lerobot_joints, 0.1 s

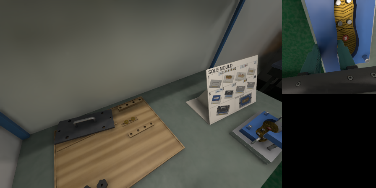R joints 134 88 -100 108 85 -82 71, 350 -523 116, -1 0 -100, 99 -11 -1, 36. Torso joints 463. Base. Head -35 42. Camera 511 147 541, 61 -42 -67, -57 -82 0
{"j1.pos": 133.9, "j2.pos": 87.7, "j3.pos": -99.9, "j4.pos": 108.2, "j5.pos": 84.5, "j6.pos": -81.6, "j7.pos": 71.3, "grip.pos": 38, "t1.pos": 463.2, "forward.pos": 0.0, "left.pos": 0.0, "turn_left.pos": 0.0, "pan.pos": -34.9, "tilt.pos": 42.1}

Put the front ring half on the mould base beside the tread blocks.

{"j1.pos": 133.9, "j2.pos": 86.9, "j3.pos": -100.5, "j4.pos": 108.0, "j5.pos": 83.7, "j6.pos": -81.3, "j7.pos": 71.2, "grip.pos": 0, "t1.pos": 463.5, "forward.pos": 0.0, "left.pos": -0.2, "turn_left.pos": 0.0, "pan.pos": -34.8, "tilt.pos": 42.1}
